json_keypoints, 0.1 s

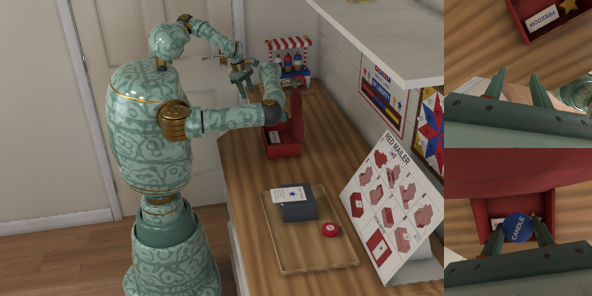R 550 -19 151, 23 -1 -97, -11 -99 -1, 50. L 470 184 181, 20 -14 -97, -81 -59 -9, 45. Base. Camera -99 -1594 1072, 20 82 -53, 96 -28 -8
{"right": {"points": [521.7, -18.0, 267.7, 553.7, 15.4, 151.5, 545.8, -54.3, 150.5]}, "left": {"points": [445.8, 200.6, 297.7, 444.4, 165.3, 178.5, 496.3, 203.1, 184.2]}, "base": [0.0, 0.0, 0.000]}

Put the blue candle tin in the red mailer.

{"right": {"points": [557.9, 26.3, 250.8, 593.3, 51.8, 135.1, 579.9, -6.8, 133.6]}, "left": {"points": [445.9, 200.9, 297.6, 444.4, 165.5, 178.5, 496.4, 203.3, 184.1]}, "base": [0.1, -0.1, 0.000]}
